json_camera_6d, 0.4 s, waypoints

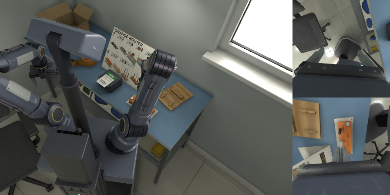R -6 -27 1282, -8 61 79, -61 59 -52, 8. L -533 -81 1159, -9 61 79, 95 -19 25, 110. Base. Camera 1119, 8 -61 -79
{"right": {"position": [-0.006, -0.027, 1.282], "rotation": [0.784, 0.527, -0.328, -0.615, 0.590, -0.523], "gripper": 0.008}, "left": {"position": [-0.533, -0.081, 1.159], "rotation": [-0.304, -0.768, 0.564, 0.949, -0.191, 0.251], "gripper": 0.110}, "base": [0.000, 0.000, 0.000]}

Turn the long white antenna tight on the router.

{"right": {"position": [-0.006, -0.025, 1.284], "rotation": [-0.017, 0.787, -0.617, -0.996, -0.064, -0.055], "gripper": 0.005}, "left": {"position": [-0.533, -0.082, 1.159], "rotation": [-0.304, -0.768, 0.564, 0.949, -0.191, 0.251], "gripper": 0.110}, "base": [0.000, 0.000, 0.000]}
